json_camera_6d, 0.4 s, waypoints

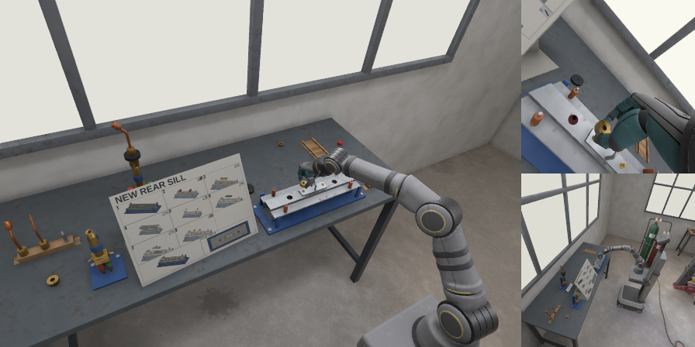R 155 34 1183, -8 73 68, -47 -63 61, 10, tips 12 24 105, 13 55 105, 5 38 52. Base. Camera 960, 7 -74 -67
{"arm": {"position": [0.155, 0.034, 1.183], "rotation": [-0.876, 0.272, -0.398, -0.475, -0.630, 0.615], "gripper": 0.010, "thumb": [0.012, 0.024, 0.105], "index": [0.013, 0.055, 0.105], "middle": [0.005, 0.038, 0.052]}, "base": [0.000, 0.000, 0.000]}

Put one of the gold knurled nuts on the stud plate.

{"arm": {"position": [0.166, 0.045, 1.227], "rotation": [-0.886, 0.258, -0.384, -0.455, -0.641, 0.618], "gripper": 0.000, "thumb": [0.013, 0.037, 0.101], "index": [0.014, 0.043, 0.102], "middle": [0.005, 0.038, 0.052]}, "base": [0.000, 0.000, 0.000]}
